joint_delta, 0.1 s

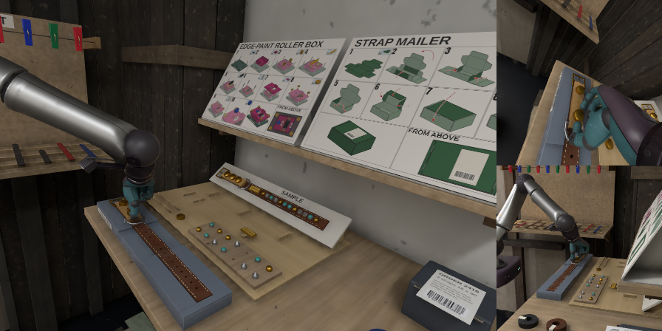R joints -43 33 -66 105 -110 -79 63, 483 64 37, 0 1 -100, 34 94 1, 16, tips 17 25 106, 17 69 108, 7 43 74, -10 41 63, -22 39 58. Torso joints 566. Base. Camera 207 -605 402, 69 66 -30, 71 -70 8

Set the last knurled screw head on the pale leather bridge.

R496492493490490493513501t500500500i500500500m500500500r500500502l501500501
